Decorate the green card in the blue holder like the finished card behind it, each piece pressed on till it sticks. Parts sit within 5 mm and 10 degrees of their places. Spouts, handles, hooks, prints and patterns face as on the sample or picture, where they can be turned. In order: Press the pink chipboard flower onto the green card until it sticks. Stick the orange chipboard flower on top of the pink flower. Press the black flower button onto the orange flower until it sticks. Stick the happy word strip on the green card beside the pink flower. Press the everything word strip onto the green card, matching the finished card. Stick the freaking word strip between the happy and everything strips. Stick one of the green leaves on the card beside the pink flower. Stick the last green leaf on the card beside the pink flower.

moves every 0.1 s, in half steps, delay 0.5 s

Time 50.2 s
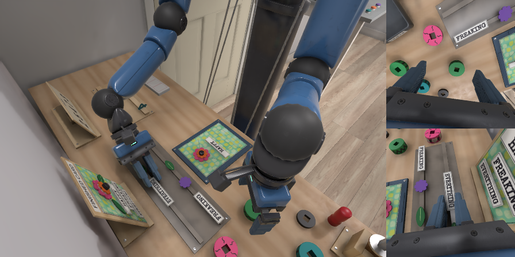C548 R478634319548568445425500434020e485569419 L534613295500600499493501600094e572577363

hold
hold
R500498502
hold
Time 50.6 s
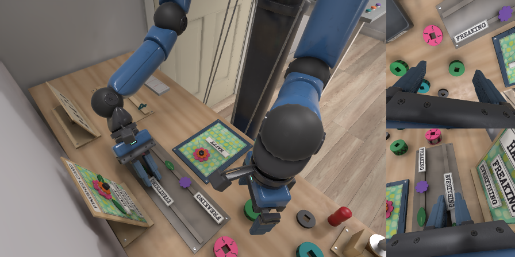C548 R478632319548568445425500434020e485570419 L534613295499600499493501600094e572577363

hold
hold
hold
R500498500
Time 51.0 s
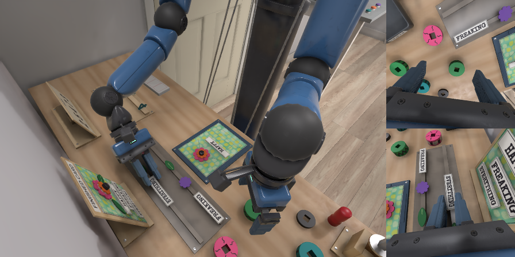C548 R478632319548568445425500434020e485570420 L534613296500600499493501600094e572577363

R500494500
R500488500
R500484500
R500478500
R502474500
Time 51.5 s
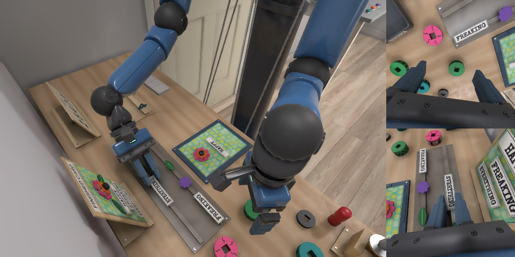C548 R478631319548568445425500434020e485570420 L534613295500600499493501600094e572577363

R500476500
R500482502
R500488502
R500492500
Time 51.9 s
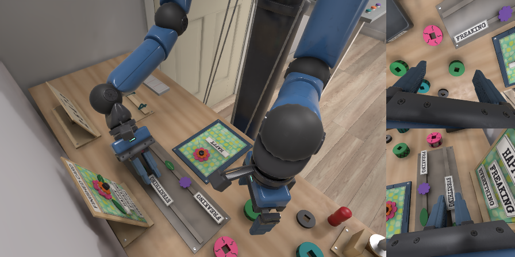C548 R478629319548568445425500434020e486570420 L534613295500600499493501600094e572577363

hold
hold
hold
R502490502
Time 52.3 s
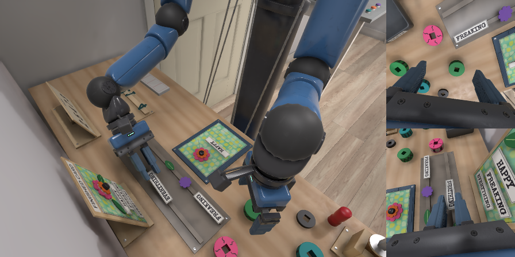C548 R478624319548568445425500434020e486571421 L534613295500600499493501600094e572577363

R506482506
R521482519
R538484534
R557490551
